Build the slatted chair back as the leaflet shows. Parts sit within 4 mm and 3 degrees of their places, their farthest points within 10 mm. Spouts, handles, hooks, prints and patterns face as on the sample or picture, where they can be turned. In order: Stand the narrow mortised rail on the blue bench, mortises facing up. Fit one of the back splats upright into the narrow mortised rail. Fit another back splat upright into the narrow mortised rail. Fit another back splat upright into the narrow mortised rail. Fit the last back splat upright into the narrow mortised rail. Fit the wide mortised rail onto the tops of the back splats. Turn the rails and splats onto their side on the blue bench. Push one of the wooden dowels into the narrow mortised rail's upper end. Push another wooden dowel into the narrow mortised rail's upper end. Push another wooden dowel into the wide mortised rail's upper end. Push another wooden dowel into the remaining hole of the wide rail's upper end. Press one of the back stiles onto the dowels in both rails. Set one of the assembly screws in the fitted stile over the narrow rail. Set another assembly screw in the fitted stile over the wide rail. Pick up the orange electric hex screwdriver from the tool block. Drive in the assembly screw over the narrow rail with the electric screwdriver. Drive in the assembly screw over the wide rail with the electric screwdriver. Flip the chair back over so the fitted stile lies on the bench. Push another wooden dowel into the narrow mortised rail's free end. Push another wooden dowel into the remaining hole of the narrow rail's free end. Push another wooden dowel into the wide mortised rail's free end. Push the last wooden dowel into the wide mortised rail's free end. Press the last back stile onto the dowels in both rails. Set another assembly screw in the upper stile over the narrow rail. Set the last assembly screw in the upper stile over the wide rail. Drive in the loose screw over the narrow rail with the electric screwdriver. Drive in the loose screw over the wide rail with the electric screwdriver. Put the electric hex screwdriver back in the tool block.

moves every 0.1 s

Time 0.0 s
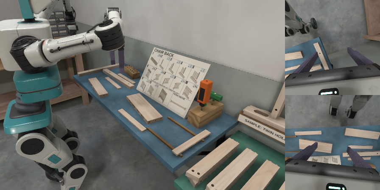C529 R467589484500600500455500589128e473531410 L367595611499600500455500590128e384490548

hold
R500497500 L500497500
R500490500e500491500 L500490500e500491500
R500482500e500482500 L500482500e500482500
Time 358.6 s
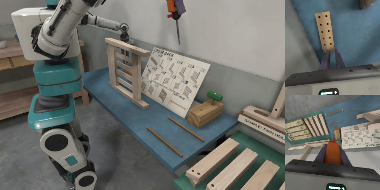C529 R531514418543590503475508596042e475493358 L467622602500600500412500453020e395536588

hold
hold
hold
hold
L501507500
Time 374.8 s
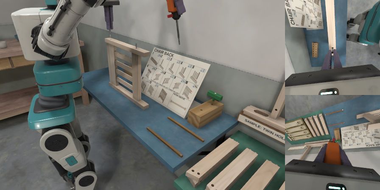C529 R531514417543590503475508596042e475493358 L453546534500600500426500432009e397500579

L501507501
L500508500
L499508500
L500508500
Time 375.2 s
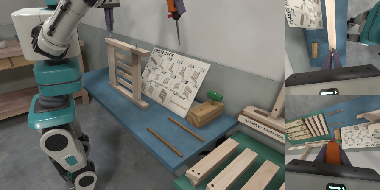C529 R531514418543590503475508596042e475493358 L453549534500600501426501432009e397501580

L500508500
L500507500
L500507500
hold
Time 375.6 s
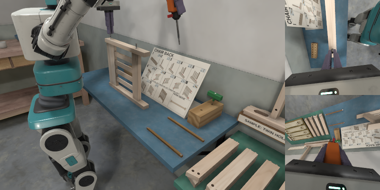C529 R531514418543590503475508596042e475493358 L453552534500600500426500432009e397503581

hold
L500500500
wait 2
L500503500
L500506500
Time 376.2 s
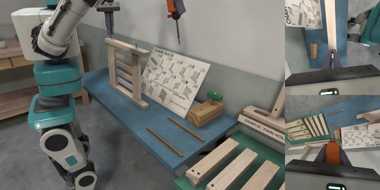C529 R531514417543590503475508596042e475493358 L453554534500600501426500432009e397503581

L500507501
L500506501500500500512
L499504500
hold
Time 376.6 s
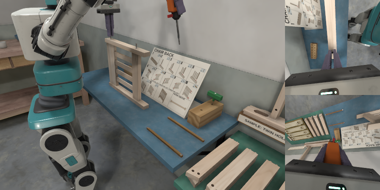C529 R531514417543590503475508596042e475493358 L453556534500600500426500432009e397504581

hold
hold
hold
L500497500
